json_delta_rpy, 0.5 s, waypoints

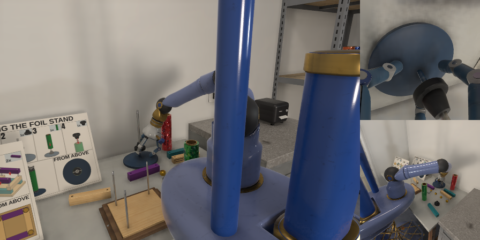R 633 -11 48, 21 37 -90, 45 78 43, 64, tips 0 -38 146, 35 20 147, -35 21 146. Base. Camera -317 429 538, 78 -54 -30, -57 -82 -1

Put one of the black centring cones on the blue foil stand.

{"arm": {"position": {"x": -1.6, "y": -3.4, "z": 4.2}, "grip": 0.57, "thumb": {"thumb_x": 0.0, "thumb_y": -12.1, "thumb_z": -0.1}, "index": {"index_x": 4.8, "index_y": 2.8, "index_z": -0.1}, "middle": {"middle_x": -5.4, "middle_y": 2.8, "middle_z": -0.1}}, "base": {"forward": 0.2, "left": -0.2, "turn_left": 0.0}}
